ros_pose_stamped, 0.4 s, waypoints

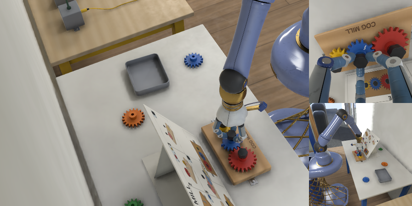R 431 244 72, 1 1 -100, 55 84 1, 23, tips 0 -20 146, 17 10 146, -16 9 146. Base. Camera 671 1060 1300, -2 -63 -78, -98 17 -11
pose: {position: {x: 0.4305, y: 0.2444, z: 0.0719}, orientation: {x: 0.286, y: 0.958, z: 0.005, w: 0.005}}
gripper: {position: 0.0229}
thumb: {thumb_x: 0.0000, thumb_y: -0.0196, thumb_z: 0.1457}
index: {index_x: 0.0174, index_y: 0.0099, index_z: 0.1457}
middle: {middle_x: -0.0163, middle_y: 0.0093, middle_z: 0.1460}
base: {forward: 0.0000, left: 0.0000, turn_left: 0.000}

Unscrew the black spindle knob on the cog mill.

pose: {position: {x: 0.4300, y: 0.2450, z: 0.0726}, orientation: {x: -0.148, y: 0.989, z: 0.004, w: 0.006}}
gripper: {position: 0.0079}
thumb: {thumb_x: 0.0000, thumb_y: -0.0050, thumb_z: 0.1384}
index: {index_x: -0.0009, index_y: -0.0005, index_z: 0.1356}
middle: {middle_x: 0.0037, middle_y: -0.0007, middle_z: 0.1342}
base: {forward: 0.0003, left: -0.0003, turn_left: 0.000}
